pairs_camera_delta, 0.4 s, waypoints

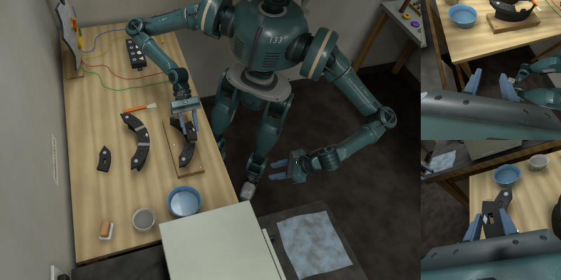R -76 -39 1244, 21 97 12, -95 23 -20, 39. L 230 113 1176, -73 24 64, 24 -78 58, 40. Base. Camera 1139, 6 -57 -82

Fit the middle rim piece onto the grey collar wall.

R: position x=-12 y=+2 z=+38 rotation rx=+0.0 ry=+0.1 rz=+0.4 grip=-1 | L: position x=+0 y=+0 z=+0 rotation rx=-0.1 ry=+0.0 rz=+0.0
